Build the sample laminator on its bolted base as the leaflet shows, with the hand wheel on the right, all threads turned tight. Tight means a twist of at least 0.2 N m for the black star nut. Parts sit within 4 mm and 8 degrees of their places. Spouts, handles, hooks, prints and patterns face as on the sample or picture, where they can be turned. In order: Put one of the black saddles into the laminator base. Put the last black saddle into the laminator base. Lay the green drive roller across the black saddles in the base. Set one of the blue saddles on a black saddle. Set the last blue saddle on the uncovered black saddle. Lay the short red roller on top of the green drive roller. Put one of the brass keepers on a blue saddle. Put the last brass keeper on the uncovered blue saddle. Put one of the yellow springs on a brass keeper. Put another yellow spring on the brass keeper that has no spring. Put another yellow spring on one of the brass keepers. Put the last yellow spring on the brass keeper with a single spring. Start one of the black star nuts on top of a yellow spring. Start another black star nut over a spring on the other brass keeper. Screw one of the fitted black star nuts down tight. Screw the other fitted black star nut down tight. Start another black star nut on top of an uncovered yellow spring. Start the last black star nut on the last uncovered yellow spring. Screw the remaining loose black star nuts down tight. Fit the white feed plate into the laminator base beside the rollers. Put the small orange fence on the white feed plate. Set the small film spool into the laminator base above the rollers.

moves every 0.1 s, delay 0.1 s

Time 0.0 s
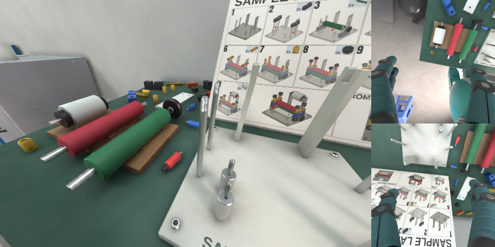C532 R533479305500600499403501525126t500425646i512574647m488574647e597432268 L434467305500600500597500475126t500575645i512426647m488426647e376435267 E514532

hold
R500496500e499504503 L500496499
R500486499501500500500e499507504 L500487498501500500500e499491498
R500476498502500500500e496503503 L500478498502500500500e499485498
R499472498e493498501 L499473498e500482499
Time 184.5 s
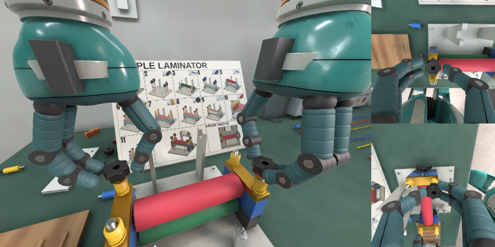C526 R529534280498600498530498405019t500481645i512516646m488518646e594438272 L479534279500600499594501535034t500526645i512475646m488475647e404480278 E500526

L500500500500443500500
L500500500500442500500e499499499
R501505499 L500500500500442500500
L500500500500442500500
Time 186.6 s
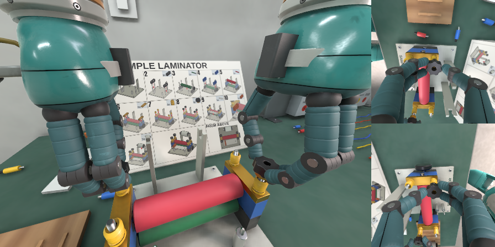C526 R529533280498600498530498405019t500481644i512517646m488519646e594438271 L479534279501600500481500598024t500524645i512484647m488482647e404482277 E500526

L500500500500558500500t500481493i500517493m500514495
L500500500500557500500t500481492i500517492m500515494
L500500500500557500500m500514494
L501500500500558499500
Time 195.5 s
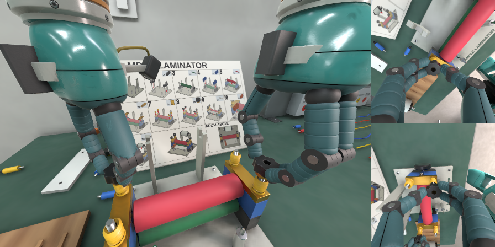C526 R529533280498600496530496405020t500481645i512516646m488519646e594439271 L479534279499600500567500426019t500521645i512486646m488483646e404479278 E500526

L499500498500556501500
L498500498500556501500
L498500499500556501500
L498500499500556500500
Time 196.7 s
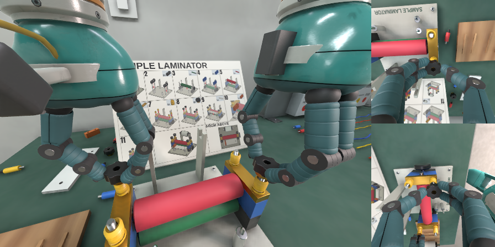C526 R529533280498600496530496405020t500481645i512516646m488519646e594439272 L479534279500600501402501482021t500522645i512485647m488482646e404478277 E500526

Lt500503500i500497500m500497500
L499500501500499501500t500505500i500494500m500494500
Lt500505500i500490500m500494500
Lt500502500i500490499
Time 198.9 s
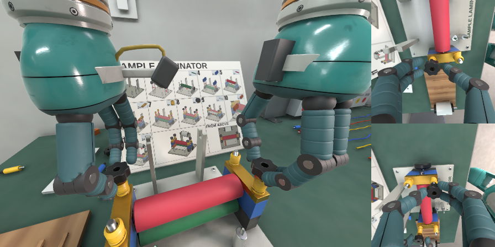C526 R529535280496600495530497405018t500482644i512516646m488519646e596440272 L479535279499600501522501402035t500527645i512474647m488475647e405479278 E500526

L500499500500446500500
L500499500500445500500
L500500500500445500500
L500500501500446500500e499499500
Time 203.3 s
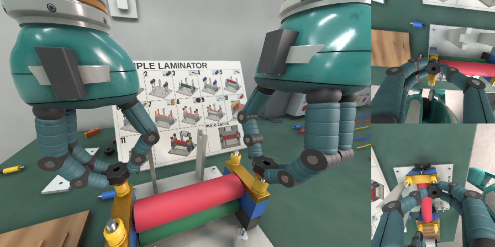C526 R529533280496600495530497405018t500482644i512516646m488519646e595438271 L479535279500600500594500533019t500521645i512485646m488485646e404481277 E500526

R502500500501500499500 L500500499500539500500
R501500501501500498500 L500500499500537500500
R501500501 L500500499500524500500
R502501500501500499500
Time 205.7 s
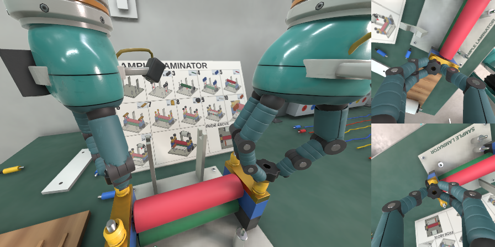C526 R530535279499600501402498522018t500482644i512516646m488519646e588430269 L479535279499600500565500424019t500521645i512485646m488485646e404479277 E500526

R500500499500556499500
R500500499500556499500e486489498
R500500500500557499500
R500500500500557499500e485490498
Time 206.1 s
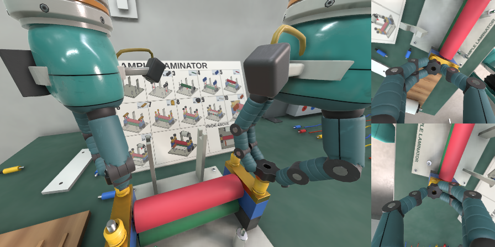C526 R529535279500600502451499587018t500482644i512516646m488519646e583425269 L479535279499600500565500424019t500521645i512485646m488485646e405479277 E500526

R500500500500557499500
R500500500500557500500
R500500501499557500500e495499500
R501500501499556500500
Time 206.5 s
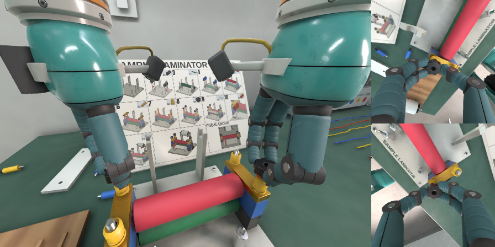C526 R529535279502600501534498594018t500482644i512516646m488518646e577421268 L479534279499600500565500424019t500521645i512485646m488485646e405479278 E500526

R501500501500555499500
R501501500500550499500
R501501500500542500500t500521491i500483493m500481492
R501500500499525500500t500507498i500494498m500493498
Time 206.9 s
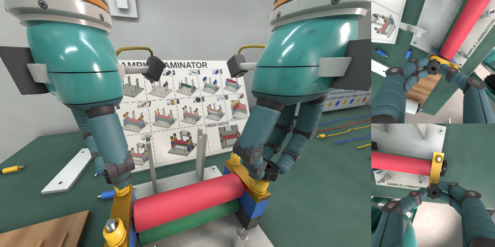C526 R529535280503600499591498541018t500482644i512516646m488518646e574419267 L479535279499600500565500424019t500521645i512485646m488485646e405479278 E500526

R501500499499510500500t500499500i500501500m500501500
Rt500498500i500502500m500502500
R500501499t500498499i500503500m500503500
Rt500497500i500504500m500504500
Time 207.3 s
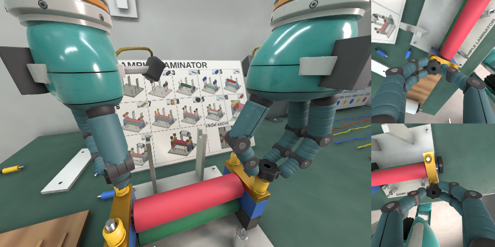C526 R529535280502600497598498519023t500479645i512517647m488520646e573418266 L479535279499600500565500424019t500521645i512485646m488485646e404479277 E500526

Rt500495500i500509500m500506500
Rt500495501i500510500
R500499499501489500500t500498501i500505500m500502501e500499499 L500500498500511500500
R500499499501475500500 L500500498500528500500
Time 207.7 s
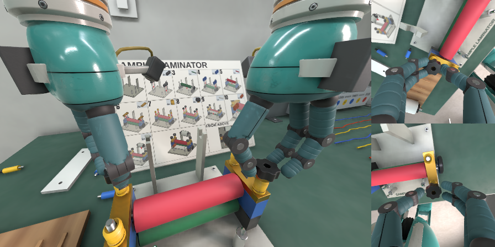C526 R529535280502600497598498519033t500474645i512524647m488525646e573419267 L479535279499600500565500424019t500521645i512485646m488485646e404479278 E500526

R500500499500461501500i500499500 L500499498499538500500
R501501500500452501500e514511505 L500500498499539500500
R501500500500448501500 L499500498499528500500
R500499499500446501500t500499500e514510503 L499499498
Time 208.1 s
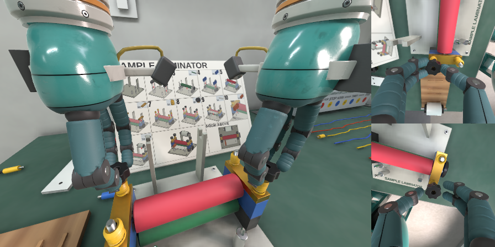C526 R529535280502600499575499566034t500474646i512526647m488525647e577421268 L479535279499600500522500402019t500521645i512485646m488485646e405479278 E500526

R500499499500446501500 L499499498499503500500
R500499500500445501500
R500501500499446501500e511511504 Lt500473487i500525488m500524489
R500500500499446500500
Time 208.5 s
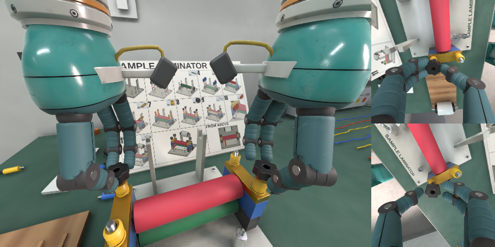C526 R529535280501600500503500600035t500473646i512526647m488525647e583427269 L479535279499600500510500401019t500520645i512485647m488485646e404479277 E500526

R500500499500446500500
R500499499500445500500e508508502
R500500500500446500500
R499500500500446500500e506507502
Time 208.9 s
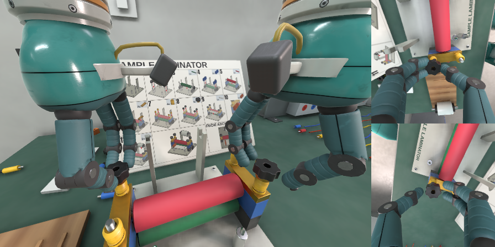C526 R530535280501600499430501571035t500473646i512526647m488525647e587430270 L479535279499600500511500401019t500521645i512485646m488485646e404479278 E500526

R500500499499446500500
R500499500499445500500e505508502
R500500500500446500500
R500500499500446501500e504505501
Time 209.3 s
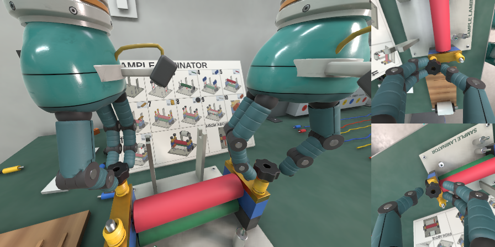C526 R529535280501600499400501498035t500473646i512526647m488525647e589434271 L479535279499600500510500401019t500521645i512485646m488485646e404479277 E500526

R500500499500445500500
R500500499500445500500
R500500499500446500500e503506501
R500500500500446500500
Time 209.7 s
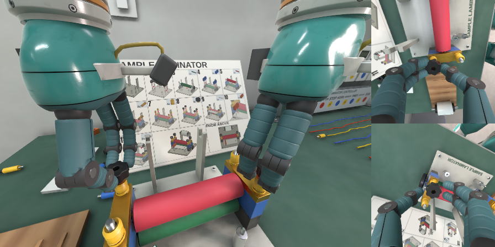C526 R529535280501600499433500426035t500473646i512526647m488525647e592437272 L479534279499600500511500401019t500521645i512485646m488485646e404479278 E500526

R499499500500446500500
R500500499499446500500e502505501
R500500499500446500500
R499500500500446500500 L499500498
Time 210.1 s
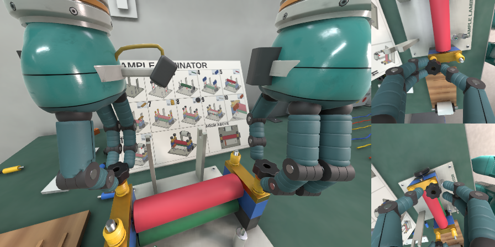C526 R530535280501600499508499400035t500473646i512526647m488525647e593440273 L479535279499600500510500401019t500521645i512485646m488485646e404479277 E500526

R500500499500450500500e502505501
R500500500500456501500t500502500i500499500m500498500
R500500500500471500500t500505500i500495500m500494500
R500500500500487500500t500505500
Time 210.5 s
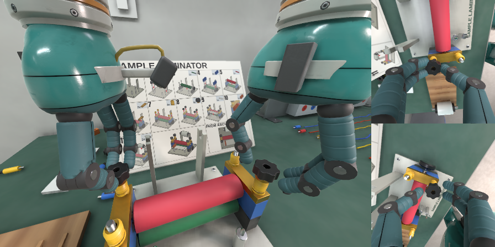C526 R529535280501600500573499432035t500473646i512525647m488525647e594442273 L479535279499600500510500401019t500521645i512485646m488485646e404479277 E500526

Rt500505500i500495500m500494500
Rt500505500i500495500m500494500
Rt500501500i500495500m500499500
Ri500495500
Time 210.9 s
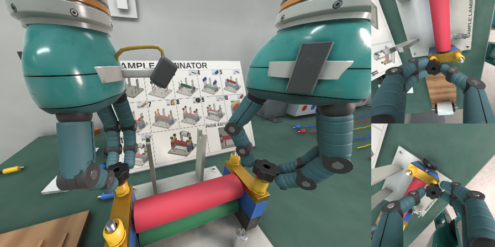C526 R529536280501600500580499440024t500478646i512520647m488519647e595442273 L479535279499600500510500401019t500521645i512485646m488485646e404479277 E500526

Ri500495500
R500500499500511500500t500510497i500495498m500491497 L499499498500511500500
R500500499500527500500t500521492i500488495m500483494e497494499 L499499498500528500500
R499500499500541500500i500488495 L500500498499537500500
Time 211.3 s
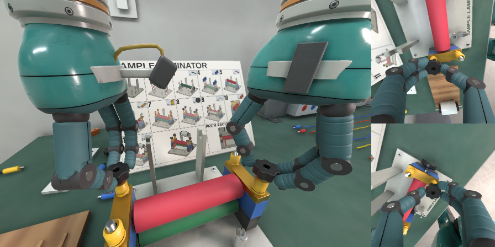C526 R530536280501600499572499431021t500479646i512516647m488518647e595442273 L479535279499600500498500400019t500521645i512485646m488485646e404479277 E500526

R499500499500551500500t500523490i500486494m500482493 L499500498499539501500
R500499499500556500500t500524489i500484493m500481492e497495499 L499499498499528501500
R499499499500558500500t500526487i500482492m500479491 L499499498500513500500
R499499499500558500500t500529485i500480491m500476490e495492498 L499499498500503500500
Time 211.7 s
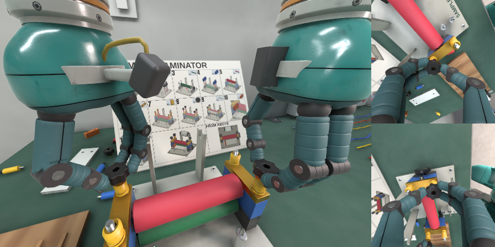C526 R530535280501600499505499400019t500481645i512516646m488518647e593440272 L479535279498600500454499411019t500521645i512485646m488485646e405478278 E500526

R499499500500558500500t500531484i500479490m500475489
R499499500500558500500t500530484
R499499500500558500500e495492498
R498499500500558500500
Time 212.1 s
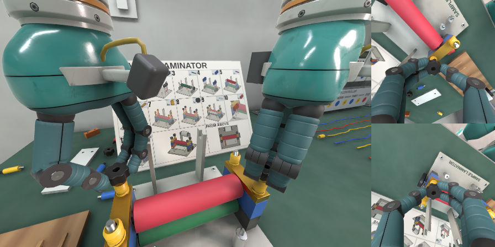C526 R530536280500600498427499432018t500481645i512515646m488518647e592438272 L479535279498600501453500412019t500521645i512485646m488485646e405478278 E500526

R498499501500559500500
R499499501501559500500e494492498
R499499501501558499500
R499499502500558499500e493491498
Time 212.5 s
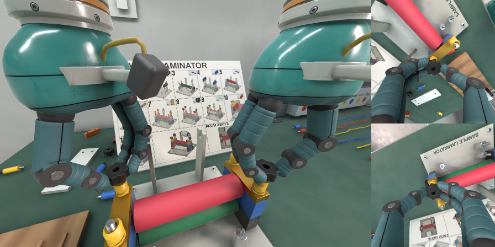C526 R530536279500600499401500513018t500481645i512515646m488518647e590434271 L479535279498600501453500412019t500521645i512485646m488485646e405478278 E500526

R499499502500558500500 Lt500474488m500524488
R500499502501558500500e493490497
R500499502501558500500
R500499502500558499500e491489497
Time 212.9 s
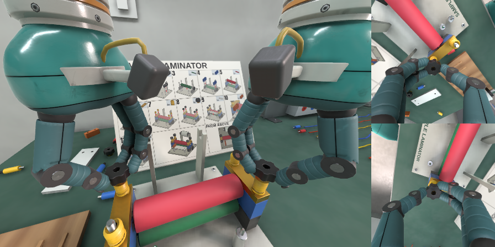C526 R529536279500600499445500584018t500481645i512515646m488518647e587430270 L479535279499600501453500412019t500521645i512485646m488485646e405478278 E500526

R501499502500558499500
R501499501500558499500e489488496
R501499501501559500500
R502499501501558500500
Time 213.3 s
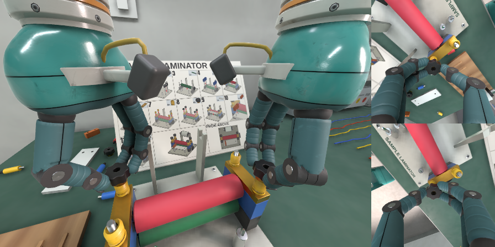C526 R529536280500600500528500596018t500481645i512515646m488517647e582426269 L479535279499600501453500412019t500521645i512485646m488485646e405479278 E500526

R502499500500558500500e487488495
R502500500500554499500
R502499500500546499500t500527486i500481491m500477490
R502499500500531500500t500513495i500491497m500489497
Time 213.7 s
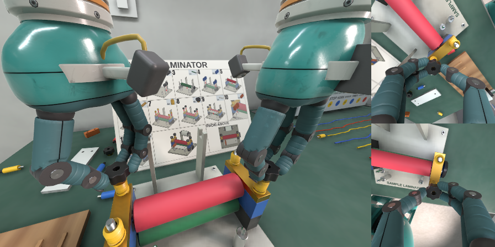C526 R529535280501600500589499545018t500481645i512515646m488518647e577421267 L479534279499600501453500412019t500521645i512485646m488485646e405478278 E500526

R502499499500514500500t500499500i500501500m500501500
R501499499t500499500i500502500m500502500
Rt500498500i500503500m500503500
R501500499500500500500t500498500i500504500m500504500
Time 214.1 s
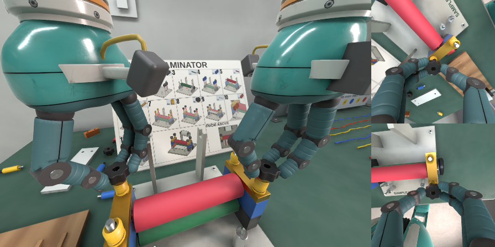C526 R529535280501600500597499526023t500478646i512517646m488519647e575419267 L479535279498600501453500412019t500521645i512485646m488485646e405478278 E500526

Rt500495500i500508500m500507500
R500500499t500495500m500505500
hold
Rt500499500i500502501
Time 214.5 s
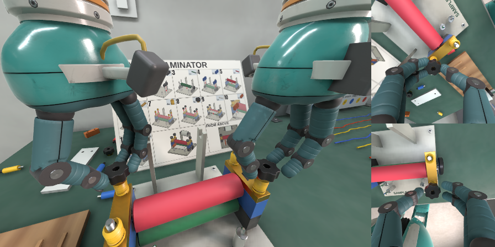C526 R530535280501600500597499526034t500473646i512524646m488525647e575419267 L479535279498600501453500412019t500521645i512485646m488485646e405478278 E500526

Rt500501500
R499499499
hold
hold
R500500500500485500500 L499499498499516500500
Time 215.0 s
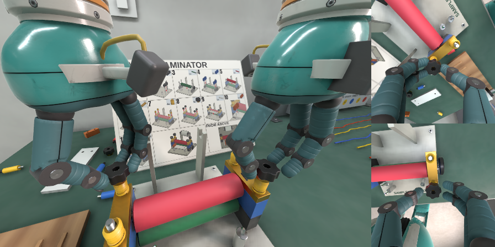C526 R529535280501600500597499526035t500473646i512525647m488525647e575419267 L479535279498600501453500412019t500521645i512485646m488485646e405478278 E500526

R500500500500469500500e508507503 L499499498499533501500
R500500500500458500500 L499499498499540501500
R500499499500450500500e512511504 L499499498500538501500
R500500499500446500500 L499500498500523500500
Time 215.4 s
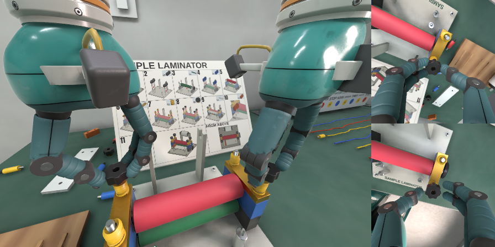C526 R529535280501600500573499568035t500473646i512525647m488525647e578422268 L479535279498600501419499442019t500521645i512485646m488485646e405478278 E500526

R500499500500446500500e511510503 L499499499499508500500
R500499500499446500500
R500499500500446500500e510510503
R500501500500446500500 L499499498500500501500
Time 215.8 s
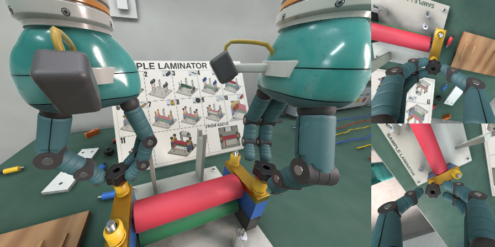C526 R529535280501600500501500600035t500473646i512525647m488525647e583427269 L479535279499600500411499454019t500521645i512485646m488485646e405478277 E500526

R500500499500446500500e507509503 L499499498
R500499500500445500500
R500500499500445500500e506508502
R499500500499446500500
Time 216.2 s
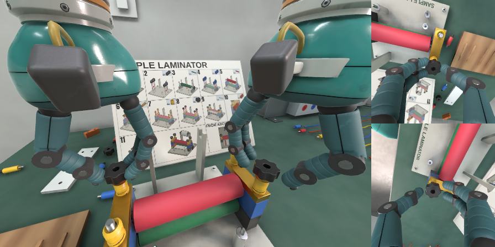C526 R529535280500600500428501569035t500473646i512525647m488525647e587431271 L479535279498600501411499454019t500521645i512485646m488485646e405478278 E500526

R500500500499446500500e505507502
R500500500500446500500
R500499499500446500500
R500499499500446500500e504506501
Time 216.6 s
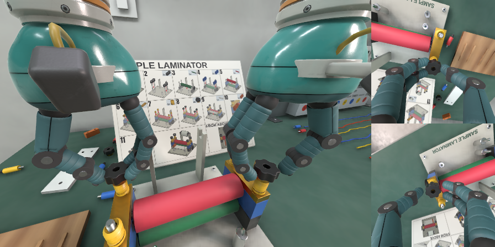C526 R529535280501600499400501495035t500473646i512525647m488525647e590434271 L479535279498600501411499454019t500521645i512485646m488485646e405478278 E500526

R500500499500445500500
R499500499500445500500e503504501
R500501499499446500500
R500500500500446500500
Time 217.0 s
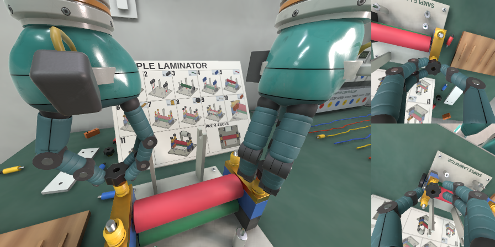C526 R529535280501600499435500424035t500473646i512525647m488525647e591437272 L479535279498600501411499454019t500521645i512485646m488485646e405478278 E500526

R500500500500446500500e503505501
R500499500500445500500
R499499500500445500500e502504501
R499500499499446500500
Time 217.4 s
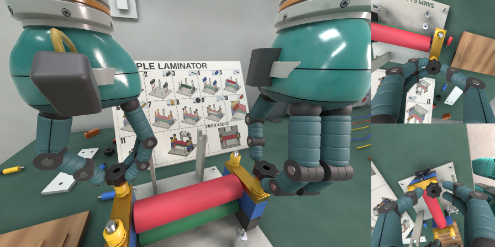C526 R529535280501600500511499401035t500473646i512525647m488525647e593440273 L479535279498600501411499454019t500521645i512485646m488485646e405478278 E500526

R500500499499447500500e502504501
R500500500500452501500
R500500499500460501500t500505500i500495500m500495500
R500500499500476500500i500494500m500494500
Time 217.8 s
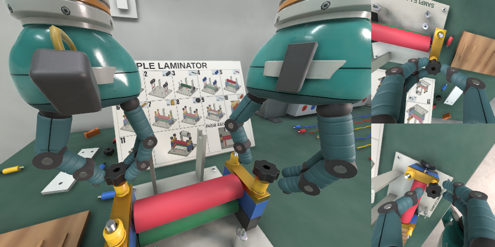C526 R529536280501600499575499434035t500473646i512525647m488525647e594442273 L479535279498600501411499454019t500521645i512485646m488485646e405478278 E500526

R500499500500491500500t500505500
R499499500500498500500t500505500i500494500m500494500
R500500499t500501500i500494500m500494500
R500500499i500494500m500499500
Rt500508497i500495498m500495498
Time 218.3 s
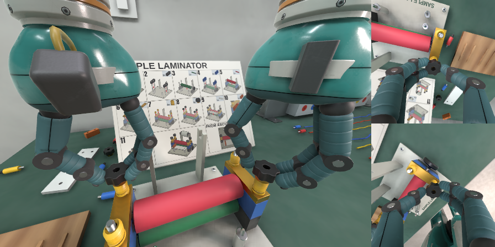C526 R529535280501600499584499446023t500478646i512518647m488519647e595443273 L479535279498600501411499454019t500521645i512485646m488485646e405478278 E500526

R499500500501502500500t500521491i500487494m500487494 L499499498500501500500
R499500500501515500500t500530486i500480491m500479491e497496500 L499499498500509500500
R500500499500529500500t500523490i500484493m500483493 L499499498499516501500
R500499499500542500500 L499499499499520501500
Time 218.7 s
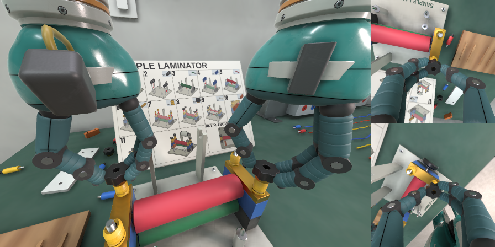C526 R529535280501600500579499439019t500480645i512516646m488518646e594442273 L479535279499600501409499459019t500521645i512485646m488485646e405478278 E500526

R500499499500551500500t500523490i500483493m500482493e497494499 L499499499500519500500
R499499499500554500500t500526488i500481492m500479492 L499499498500512500500
R499499499500554500500t500529485i500478490m500477490
R499499499500554500500t500530484i500477489m500476489e496493498
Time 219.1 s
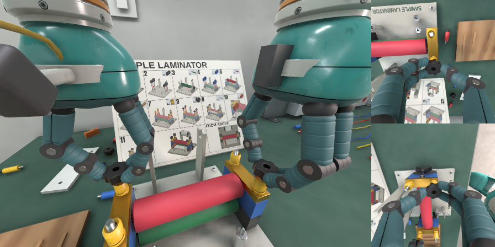C526 R529535280501600499520499402019t500481645i512516646m488517646e593440273 L479535279499600501402499482019t500521645i512485646m488485646e405478278 E500526

R499499499500554500500
R499499499500554500500
R499499499500555500500e495492498
R498499500500555499500
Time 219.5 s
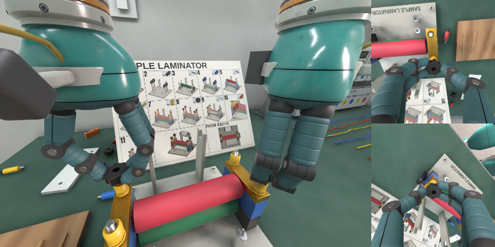C526 R530536280501600499443499418019t500481645i512516646m488517646e592438272 L479535279498600501402499483019t500521645i512485646m488485646e405478278 E500526

R498499500500554499500
R498499500501554500500
R499499500501554500500e495492498
R499499501501554500500
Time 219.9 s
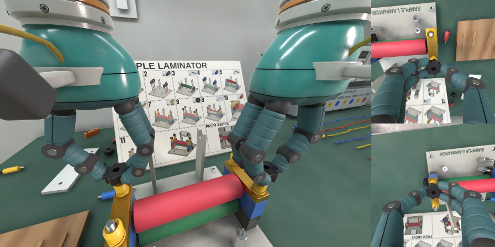C526 R530536280501600498401501485019t500481645i512516646m488517646e590436272 L479535279498600501402499483019t500521645i512485646m488485646e405478278 E500526

R499499501500555500500e494492498
R499499501500555500500 Li500525487m500524488
R499499501500554500500
R499499501501554499500e492490497
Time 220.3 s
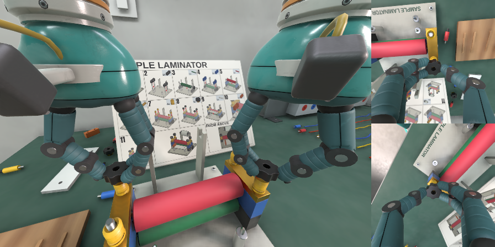C526 R529535279500600498421501562019t500481645i512516646m488517646e588431271 L479535279499600501402499483019t500521645i512485646m488485646e405478278 E500526

R500499501501555499500
R500499501500555500500e490489496
R500500501500554500500
R500499501500554499500
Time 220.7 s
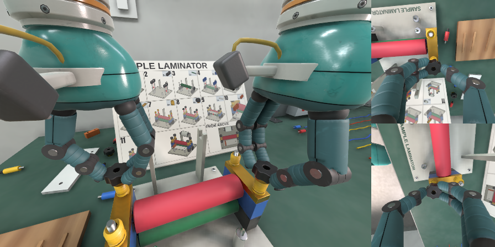C526 R529536279500600499491501600019t500481645i512516646m488517646e584428270 L479535279499600501402499483019t500521645i512485646m488485646e405478278 E500526

R501499501500555499500e489489496
R501500501501555500500
R501500500501553500500
R501499500500548500500e488489495
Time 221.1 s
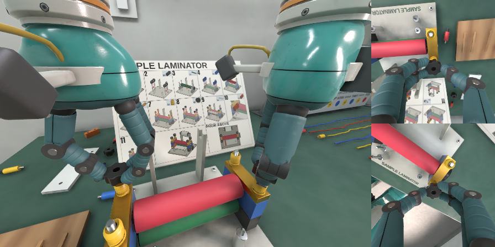C526 R529536280500600500566500575018t500481645i512516646m488517646e579423268 L479535279499600501402499483019t500521645i512485646m488485646e405478278 E500526

R501500500500540499500t500523489i500483493m500482493
R501500500500524499500t500508497i500494498m500494498
R501499499500509500500t500499500i500501500m500501500
Rt500498500i500502500m500502500
